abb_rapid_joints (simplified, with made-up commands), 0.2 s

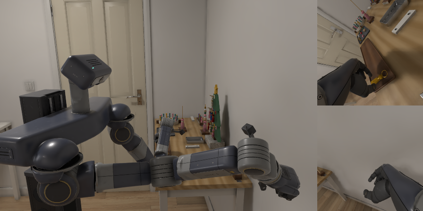R joints -26 88 58 59 -21 -98 -15, 652 -45 264, -14 55 -82, 97 25 1, 14, tips 15 26 124, 15 67 126, 7 43 75, -10 41 66, -22 39 59. L joints 33 38 46 99 -51 -88 3, 158 637 40, -24 -6 -97, 24 -97 0, 11, tips 15 -28 124, 15 -65 125, 7 -44 75, -10 -40 66, -21 -39 60. Torso joints 491. Base. Camera 495 -721 664, -24 94 -24, 97 24 -2
T_ROB_R: MoveAbsJ [-26.2,87.8,57.9,58.6,-21.0,-98.4,-14.8], v10, fine, tool0;
T_ROB_R: g_MoveTo 14.5;
T_ROB_R: Set_thumb [15.4,26.0,124.5];
T_ROB_R: Set_index [15.3,67.5,125.6];
T_ROB_R: Set_middle [6.7,43.5,74.6];
T_ROB_R: Set_ring [-9.8,40.7,65.8];
T_ROB_R: Set_little [-21.5,39.4,59.5];
T_ROB_L: MoveAbsJ [33.1,38.3,46.0,99.0,-51.1,-88.4,2.5], v10, fine, tool0;
T_ROB_L: g_MoveTo 11.5;
T_ROB_L: Set_thumb [14.9,-28.1,124.3];
T_ROB_L: Set_index [15.3,-65.2,125.1];
T_ROB_L: Set_middle [6.6,-43.8,74.6];
T_ROB_L: Set_ring [-9.8,-40.2,65.9];
T_ROB_L: Set_little [-21.2,-39.3,59.9];
Set_torso [491.2];
Set_base [0.0,0.0,0.0];

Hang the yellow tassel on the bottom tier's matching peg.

T_ROB_R: g_MoveTo 14.6;
T_ROB_R: Set_thumb [15.4,25.6,124.5];
T_ROB_R: Set_index [14.7,67.9,125.5];
T_ROB_R: Set_middle [6.6,43.6,74.8];
T_ROB_R: Set_ring [-9.8,40.7,65.9];
T_ROB_R: Set_little [-21.3,39.4,59.5];
T_ROB_L: MoveAbsJ [32.4,35.8,47.0,98.6,-49.6,-86.6,4.2], v100, fine, tool0;
T_ROB_L: g_MoveTo 5.1;
T_ROB_L: Set_thumb [14.9,-33.1,124.3];
T_ROB_L: Set_index [15.3,-61.2,125.1];
T_ROB_L: Set_middle [6.5,-43.8,74.6];
T_ROB_L: Set_ring [-9.8,-40.3,66.4];
T_ROB_L: Set_little [-21.0,-38.9,59.7];
